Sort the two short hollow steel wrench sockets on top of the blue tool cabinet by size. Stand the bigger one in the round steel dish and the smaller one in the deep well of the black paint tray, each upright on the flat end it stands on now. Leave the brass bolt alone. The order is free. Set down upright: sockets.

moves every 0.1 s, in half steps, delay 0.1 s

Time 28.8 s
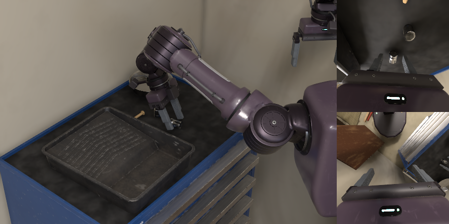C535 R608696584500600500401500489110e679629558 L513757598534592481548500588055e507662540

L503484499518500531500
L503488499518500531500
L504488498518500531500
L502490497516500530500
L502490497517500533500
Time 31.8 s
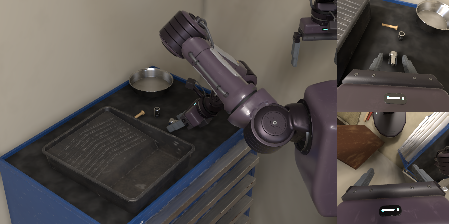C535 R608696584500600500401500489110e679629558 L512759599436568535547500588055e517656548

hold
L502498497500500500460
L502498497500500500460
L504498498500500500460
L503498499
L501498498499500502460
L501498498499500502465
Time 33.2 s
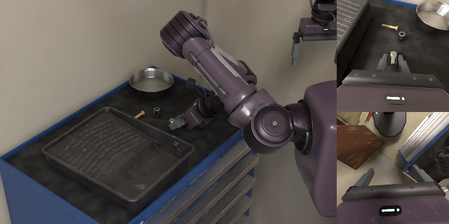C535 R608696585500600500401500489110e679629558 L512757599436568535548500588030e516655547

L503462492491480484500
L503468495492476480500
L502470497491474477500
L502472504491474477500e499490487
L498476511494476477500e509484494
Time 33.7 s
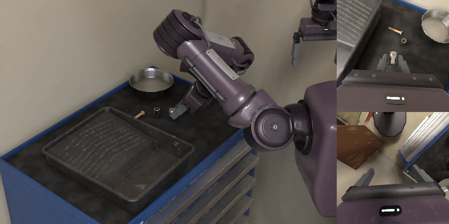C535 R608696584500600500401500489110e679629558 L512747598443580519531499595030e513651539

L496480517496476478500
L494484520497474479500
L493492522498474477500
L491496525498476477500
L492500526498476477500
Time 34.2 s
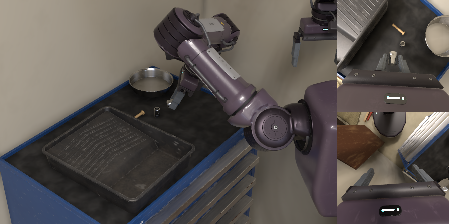C535 R608696584500600500401500489110e679629558 L510743603459591503507499600030e513650538

L495500526501476477500
L495498526503476478500
L492498526504474476500e505512518
L492500526506474477500e509508518
L493498529507476478500
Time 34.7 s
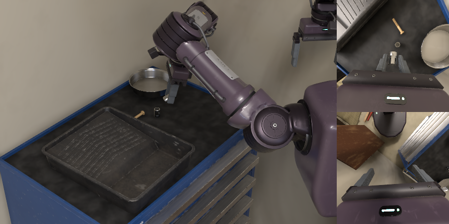C535 R608696584500600500401500489110e679629558 L508743611481598497483500599030e513654542

L493498529507476478500
L493498529507474478500
L493498529507474478500
L494496530510476478500
L493496529512476479500
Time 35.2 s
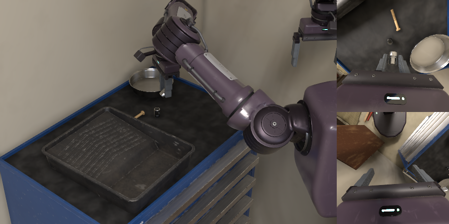C535 R608696584500600500401500489110e679630557 L505743620503600501460500591030e512658545

L492496531513474480500
L493496532513474480500
L492498531513476480500
L491496532514476483500
L489496534516474484500
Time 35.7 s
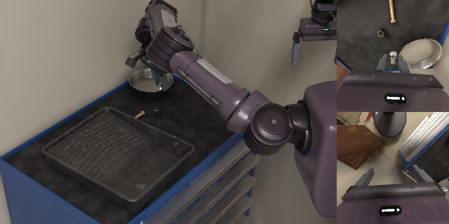C535 R608696584500600500401500489110e679630557 L502743629521597515439500579030e508664544

L491494532518474483500e482520488
L491494532518474483500e482516483
L491494532519476486500e484516484
L488496533519476486500e484518484
L488496533519474486500e484520484
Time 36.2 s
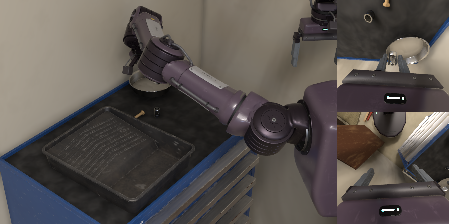C535 R608696584500600500401500489110e679629558 L498743639529589536422500562030e503669540

L488496533521474487500e483522482
L488496533522476488500e485522483
L486500532521476490500e489520488
L491508525517482492500e495512497
L493512517511488495500
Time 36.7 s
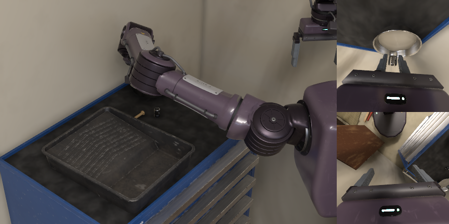C535 R608696584500600500401500489110e679630557 L494743649527576558409500542030e499674534

L497510508506494499500
L501504503
hold
hold
hold
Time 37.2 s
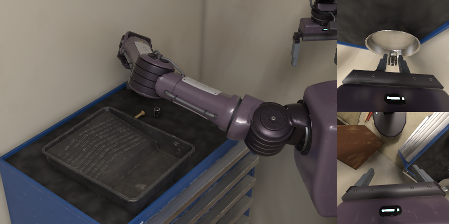C535 R608696584500600500401500489110e679629558 L493745652525573564407500537030e498676534

hold
L502512497e507496512
L502526497e509496518
L502528497500500500500e508502517
L502524497
L502518497
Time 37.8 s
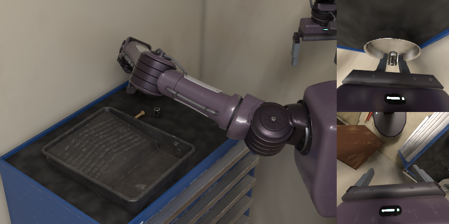C535 R608696584500600500401500489110e679629558 L493750652525573564407500537030e499675536

L502510497499500502500
L502502497
hold
L502498497
hold
hold
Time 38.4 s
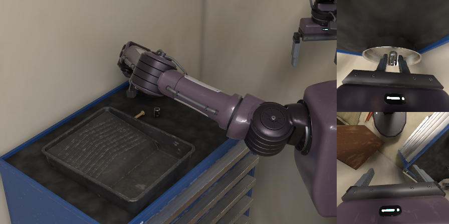C535 R608696584500600500401500489110e679629558 L493753652525574563407500537030e499676536

L502500497e506496509
L502502497e507498512
L504500498e505502511
L504502498e505502511
L504504498e505502511
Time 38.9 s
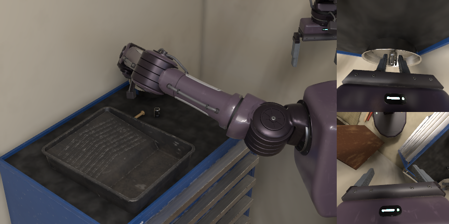C535 R608696584500600500401500489110e679629558 L493754652525573563407500537030e500675537

L502506497e504504508
L502508497500500500500e503508509
L501498498
L502498497
hold
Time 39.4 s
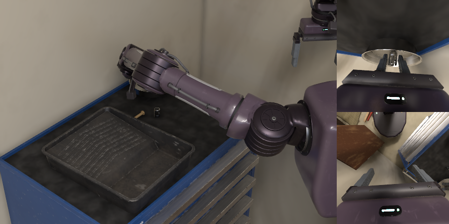C535 R608696584500600500401500489110e679629558 L493754652525573563407500537030e500675538

hold
hold
L502498497
L502498497500500500515
hold
hold
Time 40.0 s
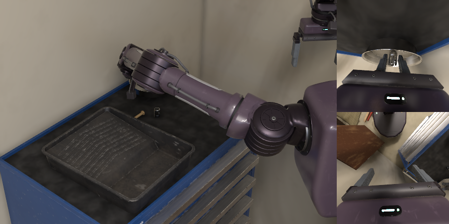C535 R608696584500600500401500489110e679629558 L493754652525573563407500537030e500675537

hold
hold
hold
L502494497
L502474497
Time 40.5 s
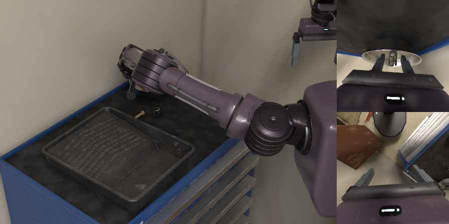C535 R608696584500600500401500489110e679629558 L493755652525573563407500537045e500675537

L503452495498498499500
L506436477489492502500
L508434452477486506500
L513450430471482507500
L515474412468480508500
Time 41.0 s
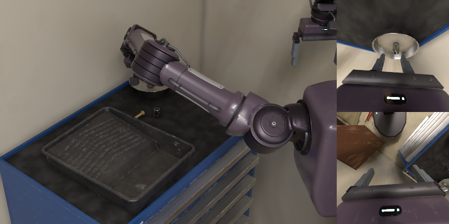C535 R608696584500600500401500489110e679629558 L493741645519580556405502530045e501666533

L515492402468480508500
L515500402468480508500
L515506405468480508500
L515510412469482506500
L514514432478488504500
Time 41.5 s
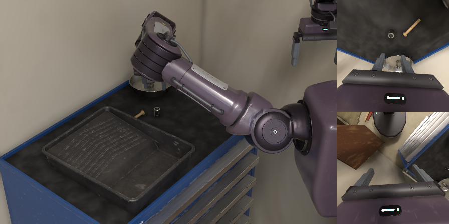C535 R608696584500600500401500489110e679629558 L497740620505594534401501511045e501656522

L510518456486494503500
L505514474
L503506488
hold
hold
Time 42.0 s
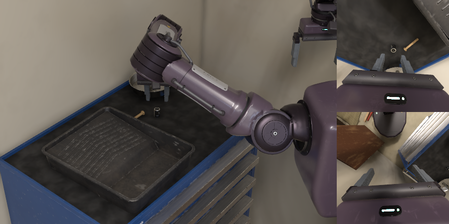C535 R608696584500600500401500489110e679629558 L499744611502597526400500506045e501655520

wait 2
L502524501500498500500
L501550506
L500558507502500501500
L500550507
L502538504
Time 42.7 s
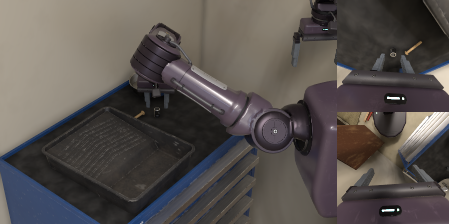C535 R608696584500600500401500489110e679629558 L499753613501597526400500506045e500658523

L503524502
L504510501
hold
hold
L501498498
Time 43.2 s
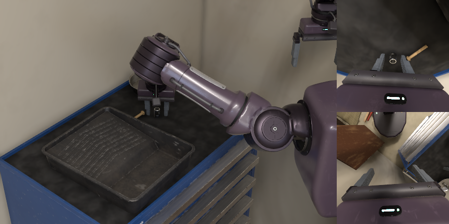C535 R608696584500600500401500489110e679629558 L499759614501597526400500506045e500661526

L501498498500500500460
L502498497500500500460
L502496497500500500460
hold
hold
L503498499500500500467
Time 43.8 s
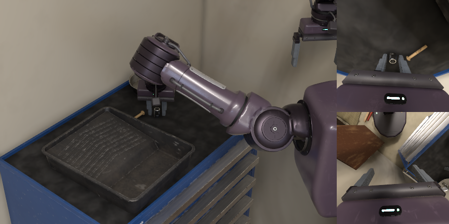C535 R608696584500600500401500489110e679629558 L499759614502597526400500506025e500661526

hold
hold
L502498497
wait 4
L502474497500498500500
L502446494500496500500
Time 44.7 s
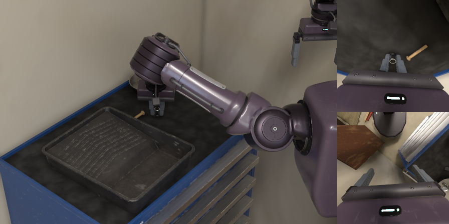C535 R608696584500600500401500489110e679629558 L499759614502597526400500506018e500661526

L501420481500488500500
L499410461500478500500
L495424432500474500500
L493448409499474502500
L495472410499478502500
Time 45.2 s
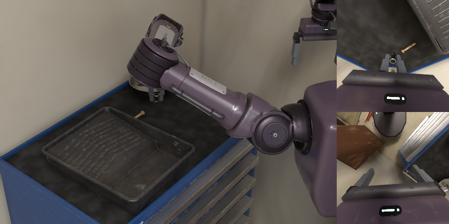C535 R608696584500600500401500489110e679629558 L498740606498596527400500492018e499657513

L496490423497482501500
L497496428497484501500e485540447
L499496430497484501500e497516443
L498496427500484500500e516482436
L498496424500482500500e531456432
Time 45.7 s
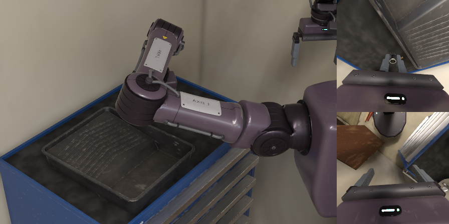C535 R608696585500600500401500489110e679629558 L496737585493596525403500474018e494666494

L497494411500480500500e539456423
L495494396500478500500e548466410
L495494389500474500500
L495496389498474499500e557494408
L496502398498476499500e553506420
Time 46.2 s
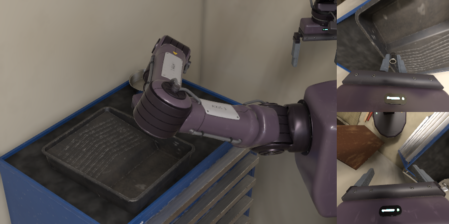C535 R608696584500600500401500489110e679629558 L495735560488596524411500455018e507656469

L495508410498480499500e544522431
L498514434498486499500e527528448
L501522460499492502500
L500518478499496502500
L501506491
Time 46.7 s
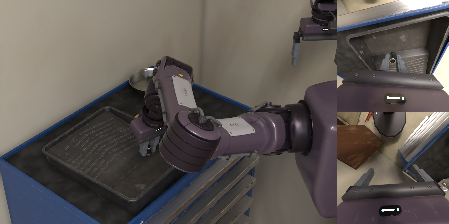C535 R608695584500600500401500489110e679629558 L494739539485596521419500441018e518661452

L502500497
hold
hold
L502524497
L501548498
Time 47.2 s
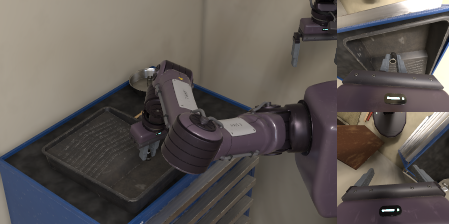C535 R608696584500600500401500489110e679629558 L493741538484596521420500440018e519661451

L501556498
L501552498
L504544498
L502534497
L502524497
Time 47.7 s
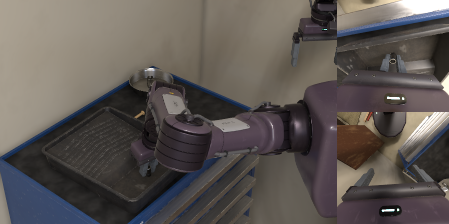C535 R608696584500600500401500489110e679629558 L493755538484597521420500440018e515663454

L504516498
hold
L501500498
hold
L501500498
L501500498500500500527
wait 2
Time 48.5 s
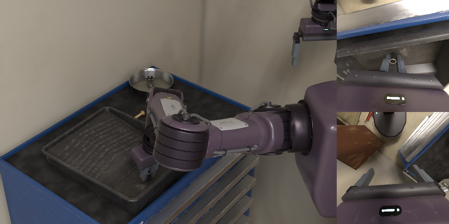C535 R608696584500600500401500489110e679629558 L494758538485597521420500440018e514663455

hold
hold
hold
L504494498
L504474498
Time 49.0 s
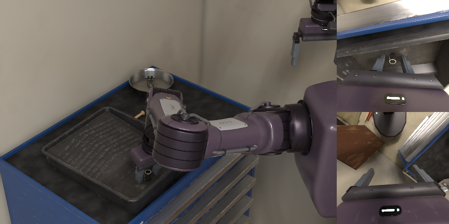C535 R608696584500600500401500489110e679629558 L493759538485597521420500440045e514663455

L503448499
L501420498
L504404498
L512396493
L521398490
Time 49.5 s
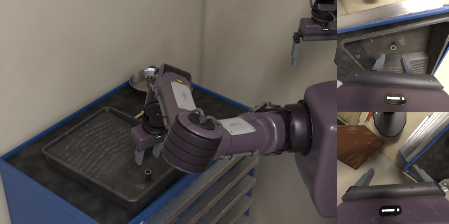C535 R608696584500600500401500489110e679629558 L494740538484596521420500440045e519661451

L532410485
L537426481
L533444483
L525462488e506502494
L514480493
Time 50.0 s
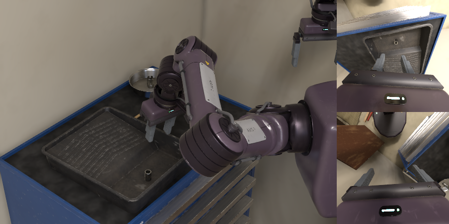C535 R608696584500600500401500489110e679629558 L501719534484596521420500440045e527658447

hold
hold
hold
hold
hold
